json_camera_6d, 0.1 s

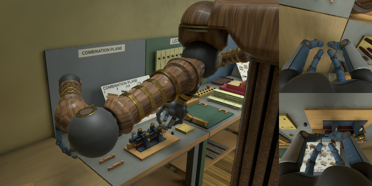R 143 163 1365, -35 69 63, -93 -34 -15, 34, tips 0 -27 178, 28 0 179, 0 27 179, -28 0 179. L -255 234 1001, -1 94 33, 99 -3 13, 25, tips 0 22 179, 23 0 179, 0 -23 179, -22 0 179. Base. Camera 728, 1 -94 -33
{"right": {"position": [0.143, 0.163, 1.365], "rotation": [-0.104, 0.638, -0.763, -0.929, -0.336, -0.154], "gripper": 0.034, "thumb": [0.000, -0.027, 0.178], "index": [0.028, 0.000, 0.179], "middle": [0.000, 0.027, 0.179], "ring": [-0.028, 0.000, 0.179]}, "left": {"position": [-0.255, 0.234, 1.001], "rotation": [-0.133, -0.333, 0.934, 0.991, -0.035, 0.129], "gripper": 0.025, "thumb": [0.000, 0.022, 0.179], "index": [0.023, 0.000, 0.179], "middle": [0.000, -0.023, 0.179], "ring": [-0.022, 0.000, 0.179]}, "base": [0.000, 0.000, 0.000]}

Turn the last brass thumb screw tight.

{"right": {"position": [0.118, 0.164, 1.360], "rotation": [-0.104, 0.640, -0.761, -0.932, -0.331, -0.151], "gripper": 0.034, "thumb": [0.000, -0.027, 0.178], "index": [0.028, 0.001, 0.179], "middle": [0.000, 0.027, 0.179], "ring": [-0.027, 0.000, 0.178]}, "left": {"position": [-0.257, 0.235, 1.001], "rotation": [-0.134, -0.333, 0.934, 0.991, -0.036, 0.129], "gripper": 0.025, "thumb": [0.000, 0.022, 0.179], "index": [0.023, 0.000, 0.179], "middle": [0.000, -0.022, 0.179], "ring": [-0.022, 0.000, 0.179]}, "base": [0.000, 0.000, 0.000]}
